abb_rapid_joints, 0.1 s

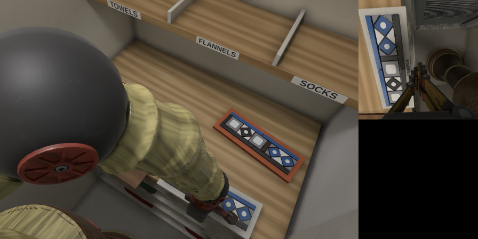R joints 37 12 45 101 1 21 -127, 391 -267 50, 0 1 -100, -100 1 0, 0. Torso joints 263. Base. Camera 193 -290 845, 49 27 -83, 52 -85 3
MoveAbsJ [36.9,12.1,45.2,101.4,1.1,21.3,-127.3], vmax, fine, tool0;
g_MoveTo 0.0;
Set_torso [262.9];
Set_base [0.0,0.0,0.0];

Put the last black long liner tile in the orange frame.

MoveAbsJ [37.0,13.6,45.8,100.5,1.2,20.2,-128.0], vmax, fine, tool0;
g_MoveTo 0.5;
Set_base [-0.1,0.0,0.0];
